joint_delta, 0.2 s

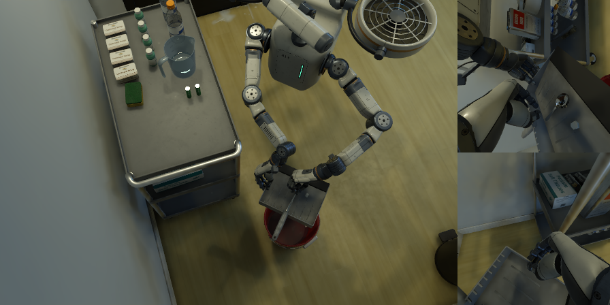R joints 78 -18 -88 43 -135 85 -24, 568 118 616, 45 39 -81, 22 -92 -32, 0, tips 15 38 124, 22 52 125, 4 52 125, -13 50 120, -28 51 109. L joints 58 64 -59 91 -76 47 93, 537 238 655, 61 3 -79, -5 100 -1, 0, tips 15 -37 124, 16 -56 125, 6 -44 74, -10 -40 66, -21 -39 60. Torso joints 275. Camera 1049 234 2300, -31 -18 -93, -46 89 -2

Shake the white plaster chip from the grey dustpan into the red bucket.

R505508504514504503503500t501532484i499490496m501491495r502493497l500500500 L505501500502499504505501i500500500m500500500r500500500l500500500 T479
